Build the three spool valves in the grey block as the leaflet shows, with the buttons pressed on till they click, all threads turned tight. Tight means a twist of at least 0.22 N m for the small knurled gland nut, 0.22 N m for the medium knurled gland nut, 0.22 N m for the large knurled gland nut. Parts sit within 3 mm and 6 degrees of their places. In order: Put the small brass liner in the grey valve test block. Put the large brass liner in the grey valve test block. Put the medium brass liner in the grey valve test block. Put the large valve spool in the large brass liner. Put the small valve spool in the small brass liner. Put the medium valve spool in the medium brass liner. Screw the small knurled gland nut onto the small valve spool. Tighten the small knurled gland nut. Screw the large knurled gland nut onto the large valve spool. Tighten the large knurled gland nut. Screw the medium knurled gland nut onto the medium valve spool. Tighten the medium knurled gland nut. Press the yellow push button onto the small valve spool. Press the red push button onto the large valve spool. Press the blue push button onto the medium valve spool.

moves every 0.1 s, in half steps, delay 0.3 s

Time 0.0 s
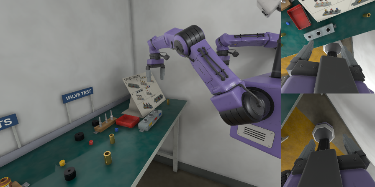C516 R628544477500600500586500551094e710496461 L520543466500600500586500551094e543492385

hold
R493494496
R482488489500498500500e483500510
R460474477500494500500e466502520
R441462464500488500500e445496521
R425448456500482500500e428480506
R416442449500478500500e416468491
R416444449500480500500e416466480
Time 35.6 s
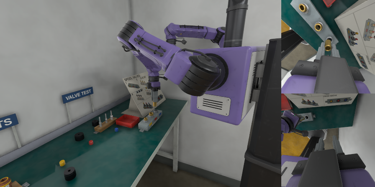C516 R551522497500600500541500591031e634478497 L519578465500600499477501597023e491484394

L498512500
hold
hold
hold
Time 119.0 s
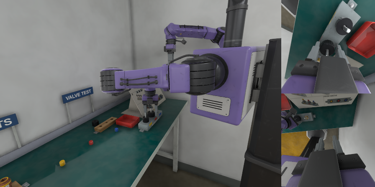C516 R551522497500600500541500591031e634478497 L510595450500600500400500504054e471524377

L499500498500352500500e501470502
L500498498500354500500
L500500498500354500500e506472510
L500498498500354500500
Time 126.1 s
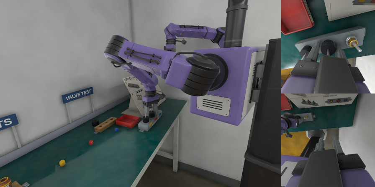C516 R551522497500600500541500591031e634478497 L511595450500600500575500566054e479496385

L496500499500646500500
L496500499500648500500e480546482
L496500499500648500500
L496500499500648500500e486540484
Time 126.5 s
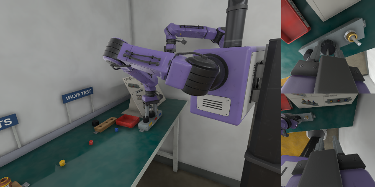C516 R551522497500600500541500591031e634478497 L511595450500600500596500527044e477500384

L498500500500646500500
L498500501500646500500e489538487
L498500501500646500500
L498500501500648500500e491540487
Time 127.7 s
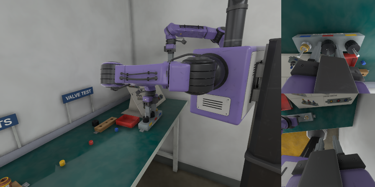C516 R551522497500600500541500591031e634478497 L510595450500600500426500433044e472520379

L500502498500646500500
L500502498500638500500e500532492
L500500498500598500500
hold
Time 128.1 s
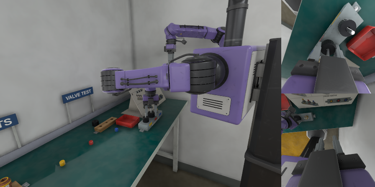C516 R551522497500600500541500591031e634478497 L511596450500600500401500516044e472525378

L500500500
hold
hold
L500500500500504500512
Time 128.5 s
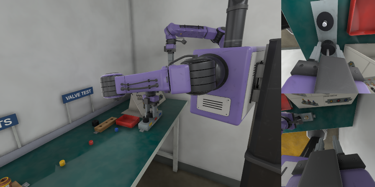C516 R551522497500600500541500591031e634478497 L511596450500600500429500571045e472529377

hold
hold
hold
hold
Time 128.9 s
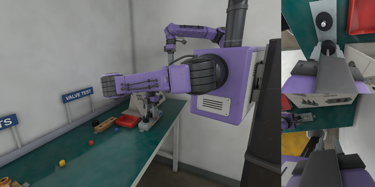C516 R551522497500600500541500591031e634478497 L511596450500600500430500572056e472529377

L500490500
L500480500
L500464500
L500450500500498500500
L494428499500490500500
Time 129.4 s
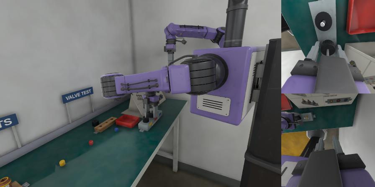C516 R551522497500600500541500591031e634478497 L511595450500600500431500573056e472529377

L482410499500476500504e492450490
L453412498500448500500
L424430497500422500500
L398464496500404500500
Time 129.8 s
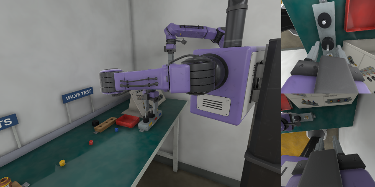C516 R551522497500600500541500591031e634478497 L511587450500600500430500571056e471523376

L386492495500396498500e490482458
L379512496498394500500e492494465
L379520496498394500500e494500474
L379522496500394500500e496500483
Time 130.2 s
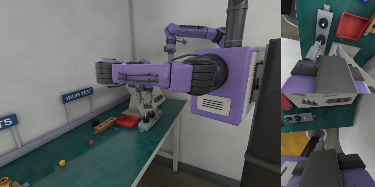C516 R551522497500600500541500591031e634479497 L499574450500600500408500538060e469514371

L381522496500396502500e497502487
L382522494500396502500
L382524494500396502500
L379524496500394502500
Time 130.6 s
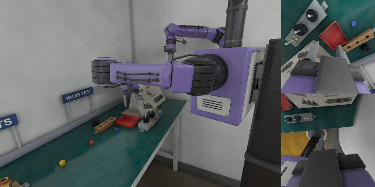C516 R551522497500600500541500591031e634478497 L478577449501600500403501474060e468514366

L381524496501394502500e502506515
L381522496501394502500e504508524
L382524494500396502500e508512533
L381526496500406500500e513516547
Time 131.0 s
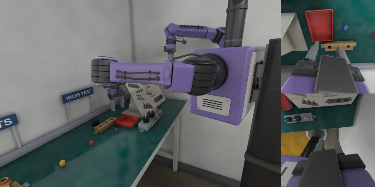C516 R551522497500600500541500591031e634478497 L457581448501600499438500421060e468514366

L389528498500420500500e517526556
L410534497501444502500
L435538498500468502500
L463536499500486502500
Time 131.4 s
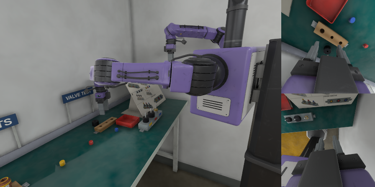C516 R551522497500600500541500591031e634479497 L436585447501600500497500400060e470516372

L485528502
L498518501
hold
hold
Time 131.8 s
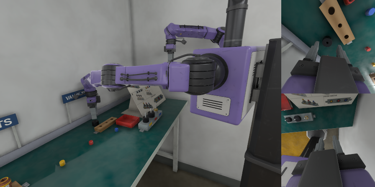C516 R551522497500600500541500591031e634478497 L423591446501600500523499403060e473521381

hold
hold
L500512502
L500526502
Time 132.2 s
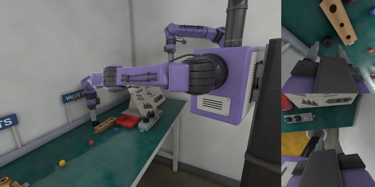C516 R551522497500600500541500591031e634478497 L422594446500600500523500403060e473522381

L502542500
L500548500
L500542500
L500532500
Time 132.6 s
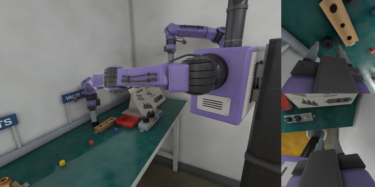C516 R551522497500600500541500591031e634478497 L422596447500600500523500403060e473523382

L500518500
hold
hold
L500500500500500500469
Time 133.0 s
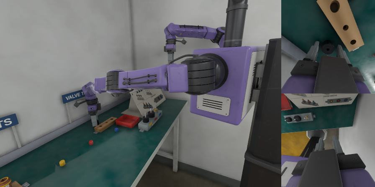C516 R551522497500600500541500591031e634478497 L422603447500600500523500403060e475527384

hold
hold
hold
hold
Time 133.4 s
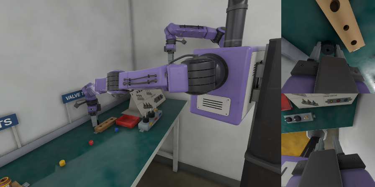C516 R551522497500600500541500591031e634478497 L422604446500600500523500403040e475528385

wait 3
L500490500
L502478500
L510452502502494500500
L526434505500484500500e481460462
L555422510500462500500
L587426516500438500500
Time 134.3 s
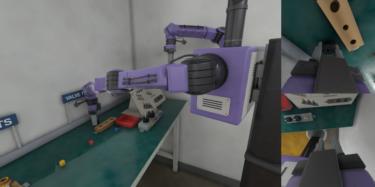C516 R551522497500600500541500591031e634478497 L422602447500600500523500403040e475527384

L609436520500416500500
L621450521499402498500
L625458522499394496500e502442490
L624462524499392496500e507448498
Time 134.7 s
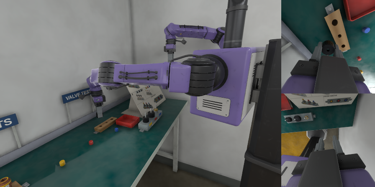C516 R551522497500600500541500591031e634479497 L433589449499600501547501412040e471518377

L624464524500392498500
L624464524500392498500
L626464524499392498500
L626462524499392498500e533434531
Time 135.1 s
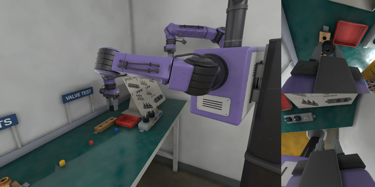C516 R551522497500600500541500591031e634478497 L454582453500600500590500457040e471507373

L626462524499392498500e540434535
L624462524500392500500e548432537
L622462523500392500500e557430542
L622464523500392500500e567428544
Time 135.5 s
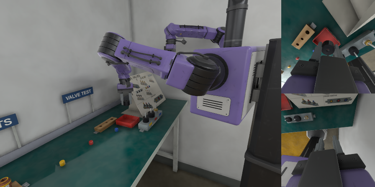C516 R551522497500600500541500591031e634478497 L475576457500600500598500520040e475496377

L624466524500392498500e575432546
L624476524500394498500e583438548
L616504522500400498500e581456554
L603538518500412498500
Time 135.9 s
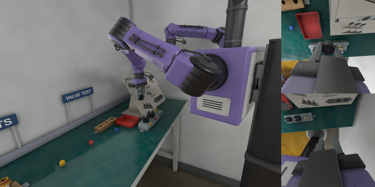C516 R551522497500600500541500591031e634479497 L497569462499600500565501576040e485483384

L571564514500436498500
L539576508500462498500
L515572504
L504558501500494500500
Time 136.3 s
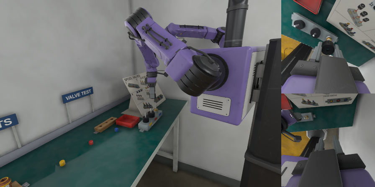C516 R551522497500600500541500591031e634478497 L517571465499600500512500599040e499475393

L500540500e498520516
L499526498
hold
hold
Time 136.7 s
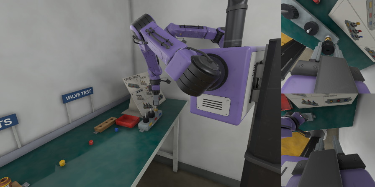C516 R550522497500600500541500591031e634478497 L520583466500600500501500600040e503478400

L500500500
hold
hold
L500500500
L500504500
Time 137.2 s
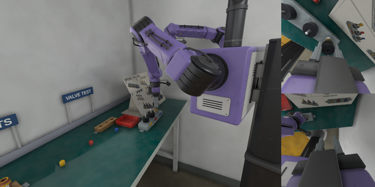C516 R551522497500600500541500591031e634478497 L520586466500600500501500600040e503480402

L500508502
L500512500
L500512500
L500512500
L500514500
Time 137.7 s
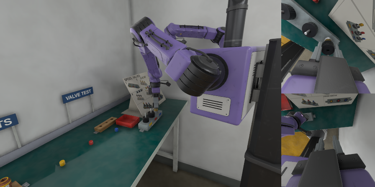C516 R551522497500600500541500591031e634478497 L520587466500600500501500600040e503480402

L500514500
L500514500
L500512500
L500512500
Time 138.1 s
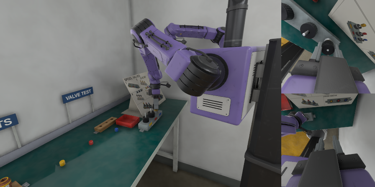C516 R551522497500600500541500591031e634478497 L520589466500600500501500600040e503481403

L500512500
L500514500
L500514500
L500512498
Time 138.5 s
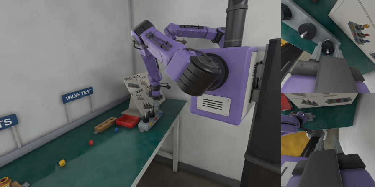C516 R551522497500600500541500591031e634478497 L520592466500600500501500600040e503482404

L500508498
hold
hold
L500502500500548500500e475518494
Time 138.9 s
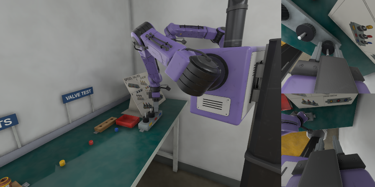C516 R551522497500600500541500591031e634478497 L520594466500600500501500600040e504484405

L500502500500594500500
L500502498500630500500
L500502498500638500500e449544483
L500502498500642500500
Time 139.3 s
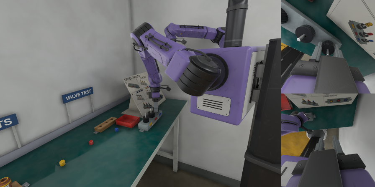C516 R551522497500600500541500591031e634478497 L520594466500600500515500599040e503484405

L500502498500642500500
L500502498500642500500e458548485
L498502500500640500500
L498502500500640500500e465550485
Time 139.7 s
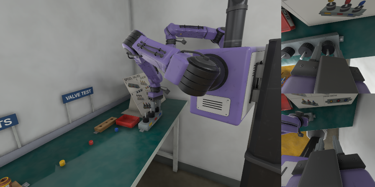C516 R551522497500600500541500591031e634479497 L520594466500600500583500556040e494491402

L498502500500642500500
L498502500500642500500e472550487
L498502500500642500500
L498502500500642500500e478548488
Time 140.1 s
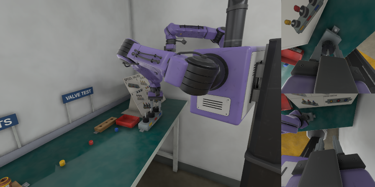C516 R551522497500600500541500591031e634478497 L520594466500600500597500475040e488499400

L498502500500640500500
L498502500500640500500e484546490
L498502500500640500500
L498502500500640500500e490540491
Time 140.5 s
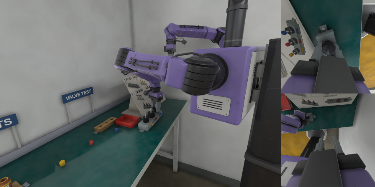C516 R551522497500600500541500591031e634478497 L520594466500600500543500410040e484507398

L498502500500640500500
Re498504500 L498502500500640500500e492542492
L500502500500642500500
L500502500500640500500e494544490
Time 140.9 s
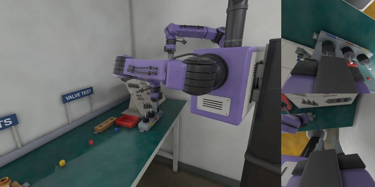C516 R551522497500600500541500591031e634478497 L520594466500600500461500408040e481514396

L500502500500640500500
L500502500500640500500e498538493
L500502500500640500500
L500502500500642500500e500538494
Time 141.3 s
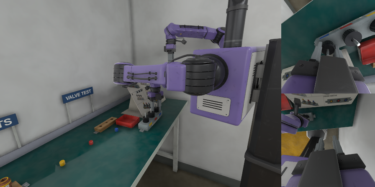C516 R551522497500600500541500591031e634479497 L520594466500600500405500469040e480521395

L500502500500634500500
L500502500500594500500
L500502500500548500500
hold
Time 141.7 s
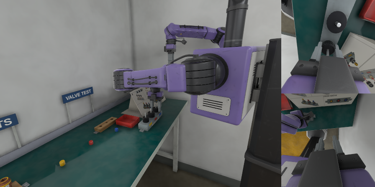C516 R551522497500600500541500591031e634479497 L520594466500600500414500551040e480527394

hold
hold
L500500500500500500500
hold
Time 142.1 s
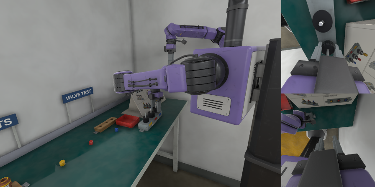C516 R551522497500600500541500591031e634478497 L520594466500600500434500575040e480529393

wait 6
L500500500500492500510
L500500500500450500500
L500502500500402500500e499478504
L498502500500368500500
L498500500500358500500e501474504
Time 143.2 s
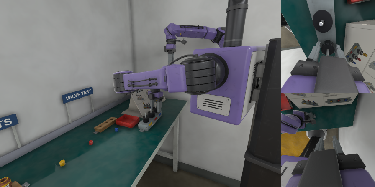C516 R551522497500600500541500591031e634478497 L520595466500600500432500573050e480529393

L498498500500354500500
L500500500500354500500e502466507
L500502500500354500500e502468507
L500500500500354500500
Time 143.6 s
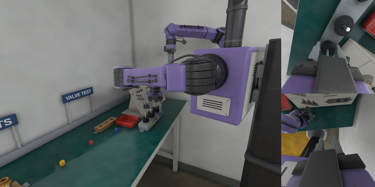C516 R551522497500600500541500591031e634479497 L519595467500600500400500506050e480524394

L498498500500354500500e505464505
L499498498500354500500
L500500498500354500500e509460506
L500500498500354500500e512458509
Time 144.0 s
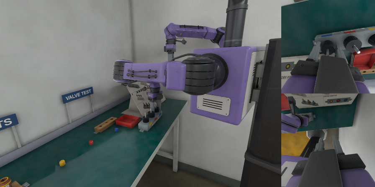C516 R551522497500600500541500591031e634479497 L519595467500600500433500426050e481518395

L500500500500354500500e514460510
L500498500500356500500
L500498498498356500500e518460511
L500498498498354500500
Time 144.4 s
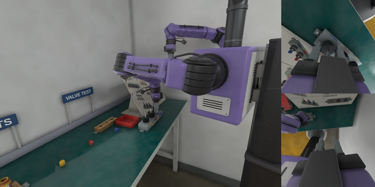C516 R551522497500600500541500591031e634479497 L519595466500600500515500401050e482511396

L500500498500354500500e522460512
L500500500500354500500
L502500500500354500500e528458513
L502500500500354498500
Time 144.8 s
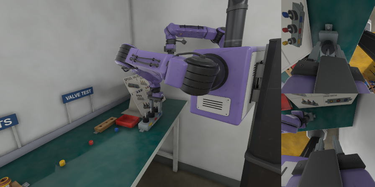C516 R551522497500600500541500591031e634479497 L519595466500600500586500449050e485504398

L502500500500354500500e536458513
L502500500500372500500
L500498500500454500500
L500498500500548500479e483516494
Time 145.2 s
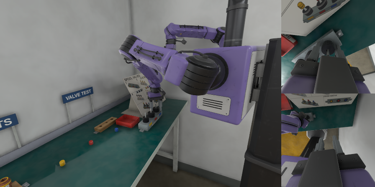C516 R551522497500600500541500591031e634478497 L520595466500600500594500534050e490496401

L499500498500616500500
L496502499500640500500e459548483
L498502500500646500500
L498502500500646500500e467552485
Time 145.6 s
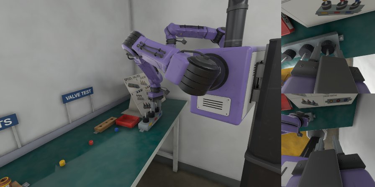C516 R551522497500600500541500591031e634479497 L520595466500600500586500551040e493492402

L498502500500646500500
L498502500500646500500e473548485
L498502500500646500500
L498502500500646500500e480548489
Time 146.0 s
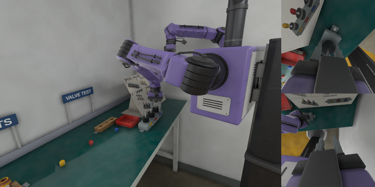C516 R551522497500600500541500591031e634478497 L520595466500600500594500466040e487500399

L500502500500646500500
L500502500500646500500e486546490
L500502500500646500500
L500502500500646500500e491546494
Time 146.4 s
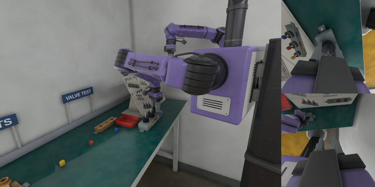C516 R551522497500600500541500591031e634478497 L519595466500600500533500406040e483508397

L500502500500646500500
Re500502502 L500502500500646500500e492544492
L500502500500646500500
L500502500500646500500e496538493
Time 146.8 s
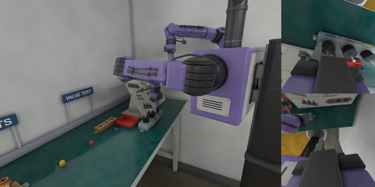C516 R551522497500600500541500591031e634479497 L520595467500600500448500415040e481515396

L500502500500646500500
L500502498500646500500e498540491
L500502498500646500500
L500502498500638500500e500538492
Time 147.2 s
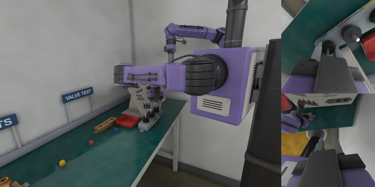C516 R551522497500600500541500591031e634479498 L520595467500600500401500486040e480522395

L499502498500596500500
L499502498500550500500
hold
hold
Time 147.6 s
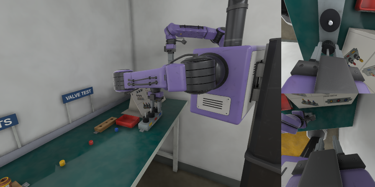C516 R551522497500600500541500591031e634479498 L520595467500600500425500566040e480528394

hold
L498500500500500500500
hold
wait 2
L498500500500448500510
